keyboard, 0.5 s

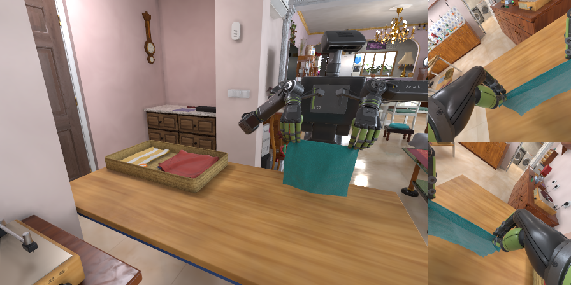R 325 250 804, 10 99 -10, -43 -5 -90, 1, tips 16 34 125, 22 50 126, 4 50 126, -13 47 122, -27 49 110. L 493 248 717, -14 99 2, 46 5 89, 0, tips 16 -35 125, 22 -49 125, 4 -50 125, -13 -47 122, -28 -49 110. Base. Camera 1295, 0 31 95, 100 1 0

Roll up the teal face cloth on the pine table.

R> d13 f5 w26 x1 L> d13 f4 w26 k1
